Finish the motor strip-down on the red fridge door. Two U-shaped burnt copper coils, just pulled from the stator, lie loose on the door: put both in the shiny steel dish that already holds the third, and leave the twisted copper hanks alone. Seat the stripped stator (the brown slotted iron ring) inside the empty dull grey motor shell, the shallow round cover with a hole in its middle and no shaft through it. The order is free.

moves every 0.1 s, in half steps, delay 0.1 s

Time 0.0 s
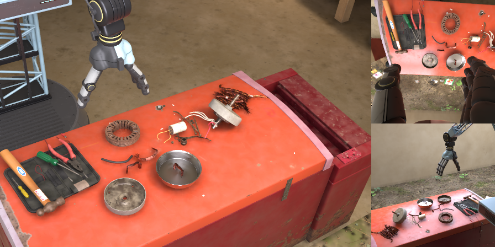C543 R468743533500600500586500551152t500408676i530590678m500590678r470590678e404609604

hold
R500504506t500503500i500497500m500497500r500497500
R501512513500502500500t500507500i500493500m500493500r500493500
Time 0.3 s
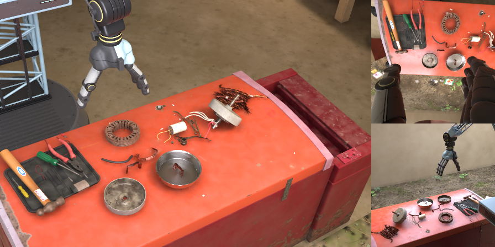C543 R468743534500600500586500551152t500408676i530589678m500589678r470589678e404609604

R501528527500504500500t500508500i500496500m500496500r500496500
R501546544498508499500t500503499i500496499m500496499r500496499
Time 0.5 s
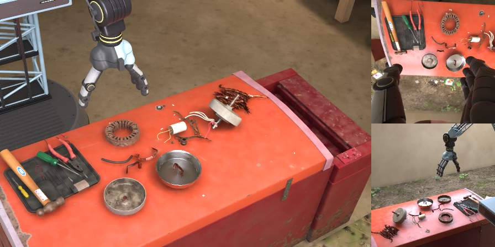C543 R468746536500600500587500550147t500414676i530584679m500584679r470584679e405609605

R501558558498512499500t500502500i500496500m500496500r500496500
R501564566499516498500t500502500i500496500m500496500r500496500
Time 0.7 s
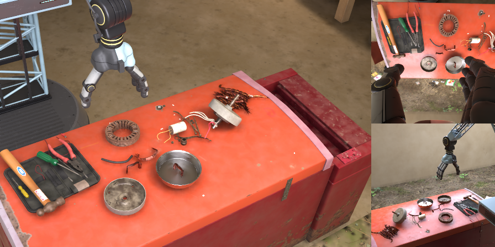C543 R469753543500600499589500546144t500415676i530582678m500582678r470582678e407609606

R500568570499518498500t500509502i500496501m500496501r500496501
R500570570499518498500t500500499i500499500m500499500r500499500
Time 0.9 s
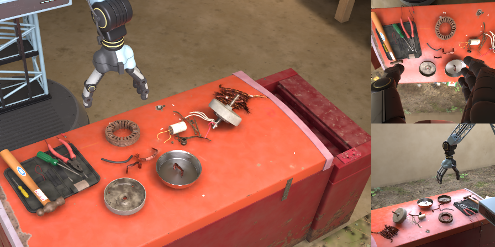C543 R469760550501600498592500540139t500418677i530580678m500580678r470580678e409609608

R500570570499520498500t500499500
R500570570499522498500t500508502i500494501m500494501r500494501
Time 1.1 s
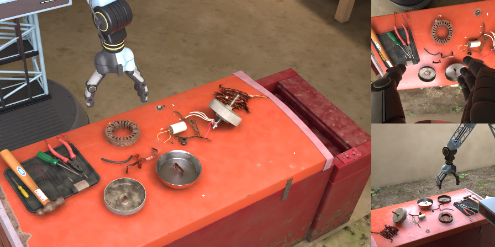C543 R469766556502600498594499535138t500419677i530579679m500579679r470580679e411610609

R502568571498522499500t500500499i500500499m500500499r500500499
R502570569498522499500t500499499
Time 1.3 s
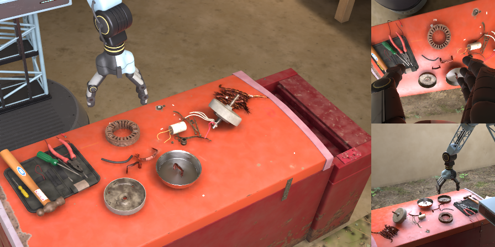C543 R469774564502600497596499526133t500421678i530577679m500577679r470577679e415611610

R501574565499520498500
R501576560497518497500i500502500m500502500r500502500
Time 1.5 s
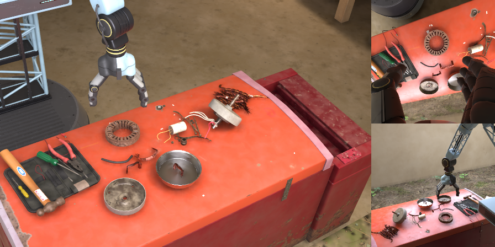C543 R469784573502600496599498516137t500419676i530579678m500579678r470579678e423615613

R500582554497518497500
R502586546498516499500e554550490
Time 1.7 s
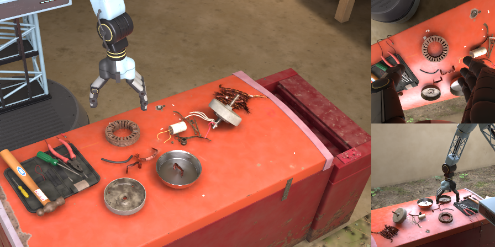C543 R469791577503600495599498511139t500418676i530580678m500580678r470580678e426617614

R501586529500512500500e545556471
R502582515501508498500e542558468
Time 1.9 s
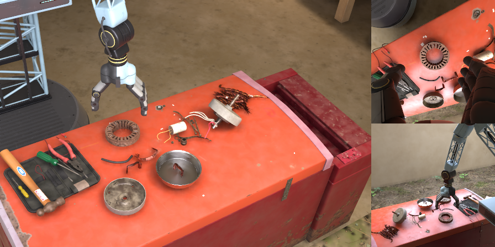C543 R469801582502600494600498505139t500418676i530580678m500580678r470580678e433622613

R502564507499506498500e533548476
R502542501e521532485
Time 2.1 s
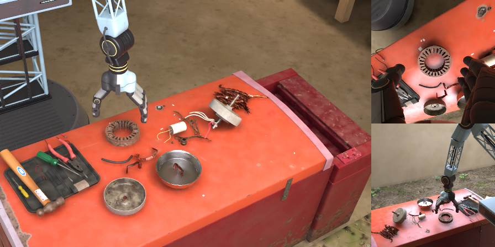C543 R470811583503600494600498502139t500418676i530580678m500580678r470580678e439631609

R501520498e511516490
R498506499e503506497
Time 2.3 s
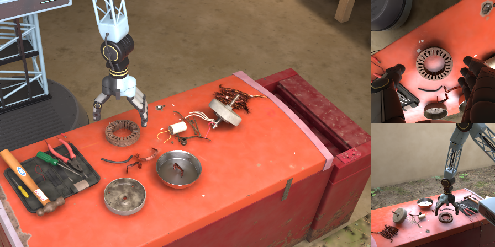C543 R470813583503600494600497501139t500418676i530580678m500580678r470580678e441634608

hold
hold
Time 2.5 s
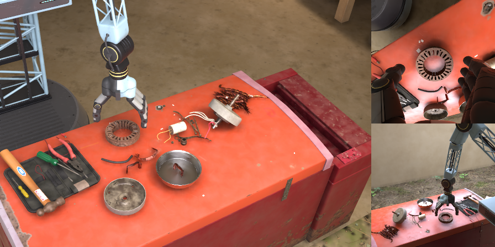C543 R470813583503600494600497502139t500418676i530580678m500580678r470580678e441634608

R501500498t500501500
R504510493t500504500i500496500m500496500r500496500
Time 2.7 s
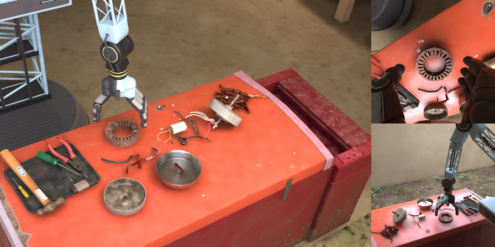C543 R470813583503600494600497502139t500418676i530580678m500580678r470580678e441634608

R506520487t500505501i500498501m500498501r500498501
R508538484t500514503i500493502m500493502r500493502
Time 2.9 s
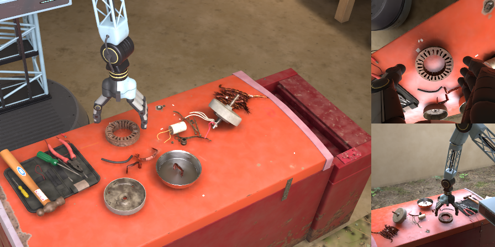C543 R470816582503600494600497502134t500421676i530578678m500578678r470578678e442636606

R508548484501498498500t500501500i500498500m500498500r500498500
R505544491t500504501i500497500m500497500r500497500
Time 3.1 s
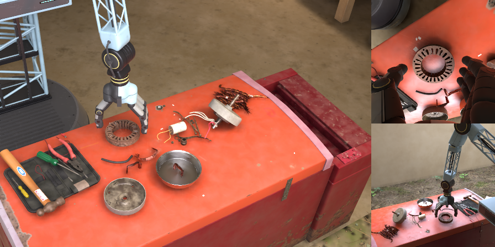C543 R471819580503600494600497502127t500426678i530576679m500576679r470576679e443638605

R501530496t500513502i500492501m500492501r500492501
R500514500t500497499i500501499m500501499r500501499
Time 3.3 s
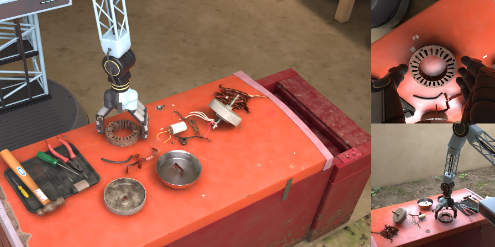C543 R472824579503600494600497502126t500426678i530574679m500574679r470574679e445643602

Rt500494498
Rt500491497
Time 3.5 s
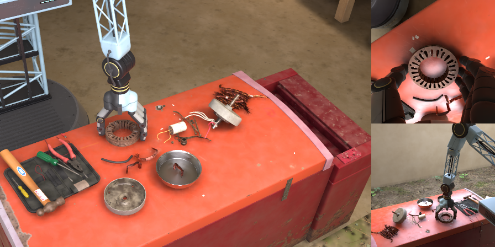C543 R472825579504600494600497502125t500426677i530574679m500574679r470574679e445644602

Rt500495498
Rt500502499i500499500m500499500r500499500
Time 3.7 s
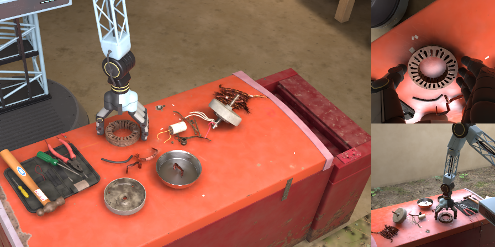C543 R472825579504600494600496503131t500421676i530575678m500575678r470575678e445644602

Rt500507500i500495500m500495500r500495500
Rt500510500i500491500m500491500r500491500
Rt500511500i500489500m500489500r500489500
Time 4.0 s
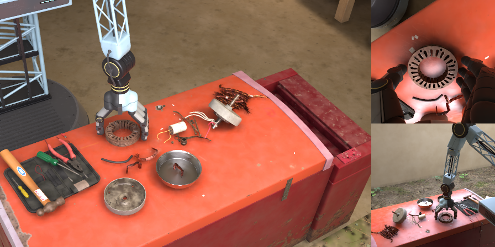C543 R472825579504600494600496503124t500426676i530572678m500572678r470572678e445644602

Rt500504500i500489500m500489500r500489500
Rt500495500i500489500m500501500r500489500
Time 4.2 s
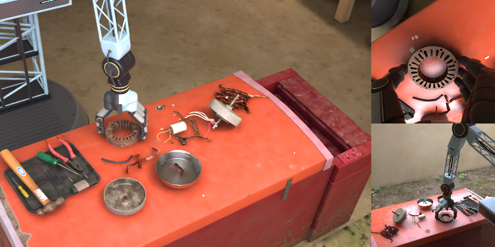C543 R471825579504600494600496502117t500429675i530565678m500569678r470565678e445644602

Rt500504502i500498501m500495501r500498501
Rt500523502i500493501m500487501r500493501
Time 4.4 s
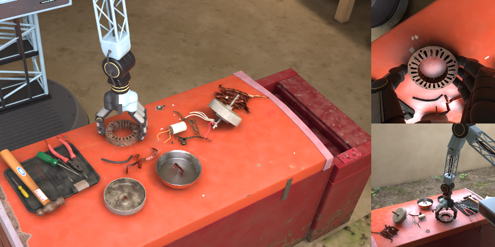C543 R472825579504600494600496503118t500427675i530562678m500569678r470561678e446644602

Rt500541499i500486500m500479501r500486500
Rt500544498i500481500m500476501r500482500
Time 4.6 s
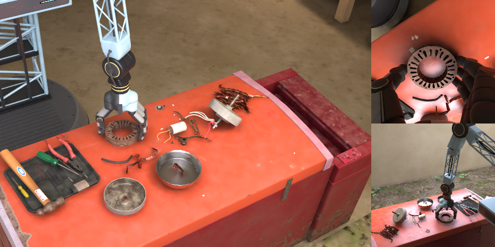C543 R471825579504600494600497502116t500429676i530562679m500568678r470561679e445644602

Rt500546496i500477499m500471500r500477499
Rt500545495m500471499
hold
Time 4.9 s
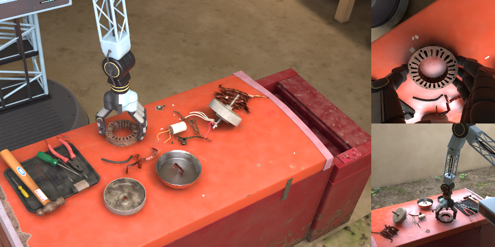C543 R472825579504600494600497502114t500430676i530562678m500568678r470561678e445644602

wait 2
R500486500
R499472496
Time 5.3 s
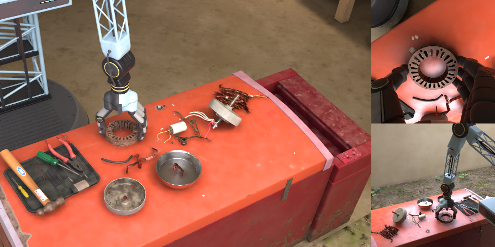C543 R472825579504600494600497503114t500430676i530562678m500568678r470561679e445644602

R502454476
R505444450498500501500
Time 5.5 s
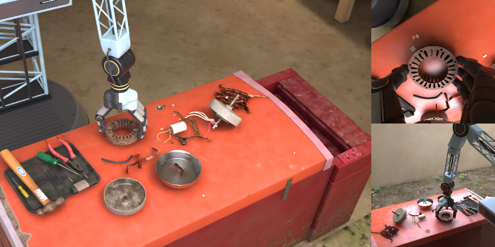C543 R471822579504600494600497503114t500430676i530562678m500568678r470561679e444643602

R508444423
R509460405499502502500
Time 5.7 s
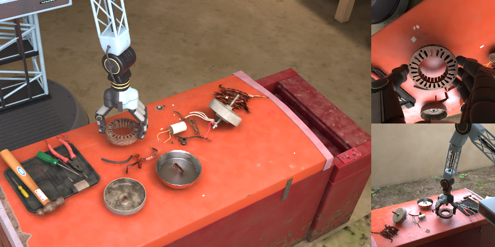C543 R472817572503600493600497503114t500430676i530562678m500568678r470561679e441639601

R509476395e473512454
R509486395499500502500e481522456
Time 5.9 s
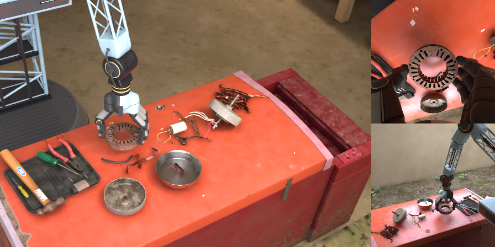C543 R474813558502600493600498502114t500430676i530562678m500568678r470561679e436639594

R511486397498500501500e481524456
R509486397
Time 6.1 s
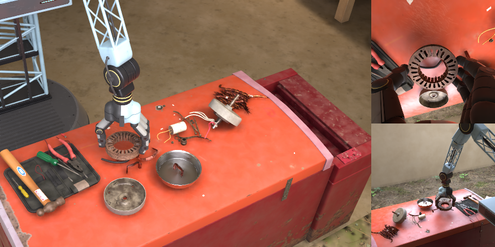C543 R475813547501600493600499502114t500430676i530562678m500568678r470561679e434642589

R509484397498500501500
R510484399498500501500
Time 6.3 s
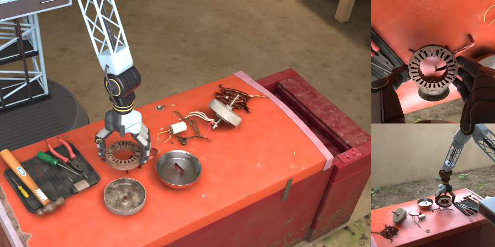C543 R476812535500600493600500502114t500430676i530562678m500568678r470561679e431645584

R510486399
R510488399496500501500
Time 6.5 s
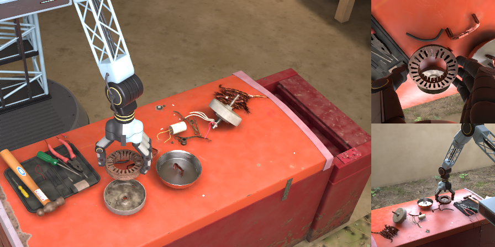C543 R477811524500600492600501502114t500431676i530562678m500568678r470561679e430649579

R508490409
R507494427
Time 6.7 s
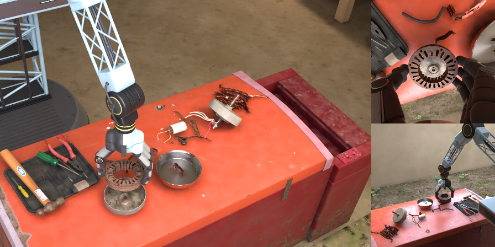C543 R478811514499600491600502502114t500431676i530562678m500568678r470561679e429653575

R503500451
R502506476
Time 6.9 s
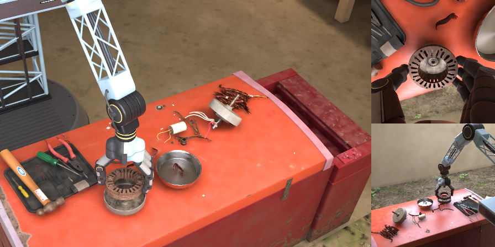C543 R478811508499600491600501502114t500431676i530562678m500568678r470561679e428655574

R502502494
hold
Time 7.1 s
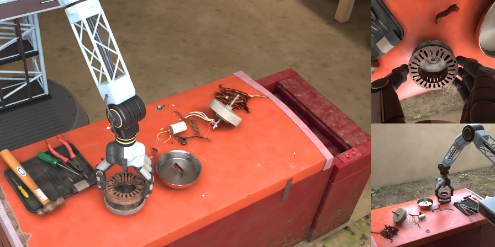C543 R479813507499600491600501502114t500431676i530562678m500568678r470561679e428658572

hold
hold
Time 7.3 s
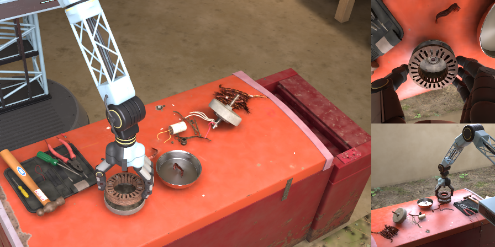C543 R479813507499600491600501502114t500431676i530562678m500568678r470561679e428658572

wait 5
R500498500502500501500
R500506500
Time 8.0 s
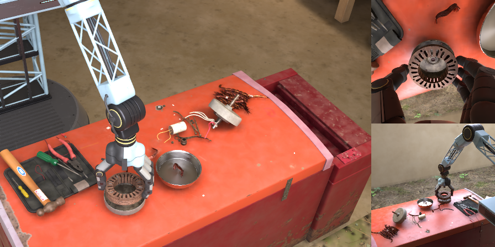C543 R479813507499600491600501502114t500430676i530562678m500568678r470561679e428659572

R498510499
R499506502
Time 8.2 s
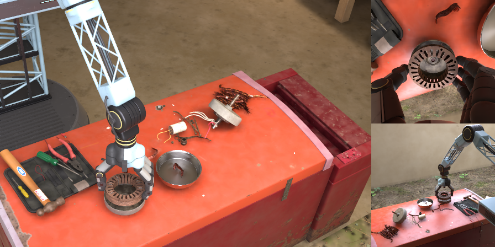C543 R479815506499600492600501502114t500431676i530562678m500568678r470561679e428660571

hold
R499496504
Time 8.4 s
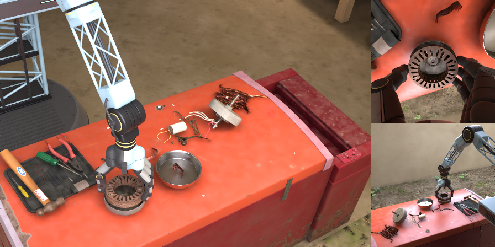C543 R479816507499600491600501502114t500430676i530562678m500568678r470561679e428661571

R498494506
R500492506
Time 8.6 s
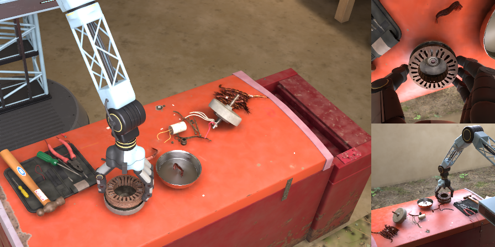C543 R479816507499600491600501502114t500431676i530562678m500568678r470561679e429661571

R501494504504500499500
R499496502508500500500
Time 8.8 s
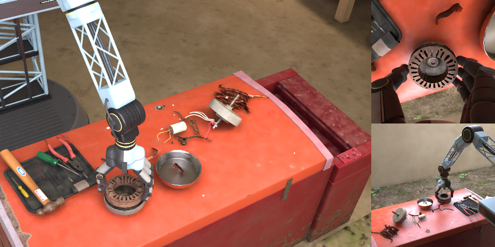C543 R479816507499600491600501502114t500430676i530562678m500568678r470561679e429661571

R499498498510500501500
R501498498511500499500
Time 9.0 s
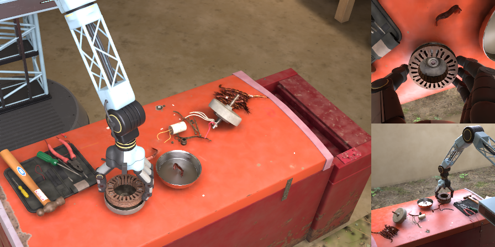C543 R478817508499600494600501502114t500431676i530562678m500568678r470561679e427662569

R499498498511502499500
R498500499508500500500
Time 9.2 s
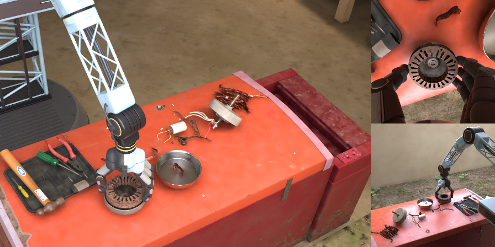C543 R479817507499600498600501502114t500431676i530562678m500568678r470561679e426664567

R501500498504500499500
R500498500
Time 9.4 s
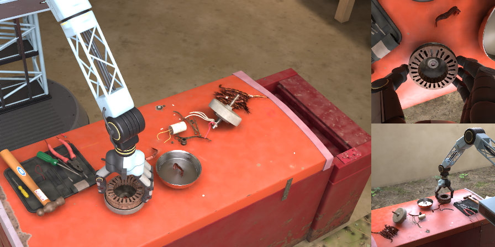C543 R478818507499600502600501502114t500430676i530562678m500568678r470561679e425666565

hold
R500492500
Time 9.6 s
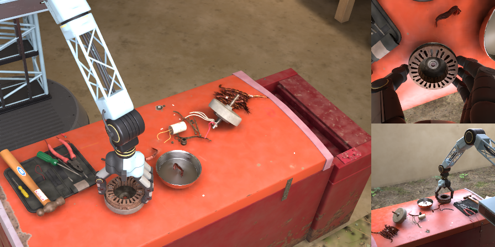C543 R478819507499600503600501501114t500430676i530562678m500568678r470561679e424667565

hold
hold
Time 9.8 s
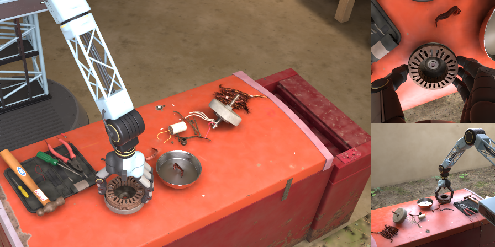C543 R478819507499600503600501501114t500430676i530562678m500568678r470561679e424667565

hold
R499498502t500537498i500484500m500476500r500485500
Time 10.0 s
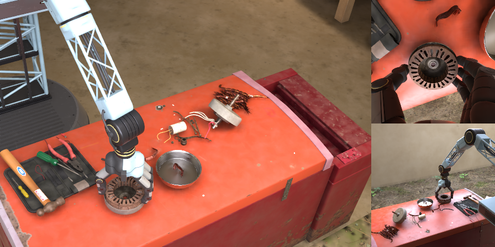C543 R478819507499600503600501501114t500430676i530562678m500568678r470561679e424667565

Rt500532501i500490501m500479502r500490501
R500496500t500511505i500519501m500494504r500520500
